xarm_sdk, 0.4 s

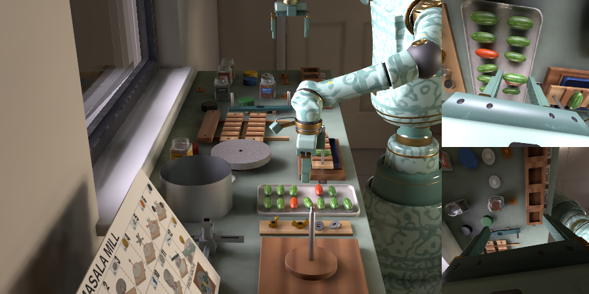R 397 -300 250, 0 1 -100, -100 1 0, 110. L 471 507 68, 2 -1 -100, -24 -97 0, 51. Base. Camera 729 1930 774, -2 -92 -40, -100 4 -4
right.set_servo_cartesian([397.4, -300.2, 250.4, -179.9, 0.5, -90.5])
right.set_gripper_position(850)
left.set_servo_cartesian([471.0, 507.0, 67.6, 179.7, -1.1, -13.9])
left.set_gripper_position(397)
base.move(0.0, 0.0, 0.0)

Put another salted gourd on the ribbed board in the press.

right.set_servo_cartesian([397.2, -300.4, 250.4, -179.9, 0.5, -90.5])
left.set_servo_cartesian([464.5, 494.9, 168.2, 179.6, -0.9, -14.4])
left.set_gripper_position(380)
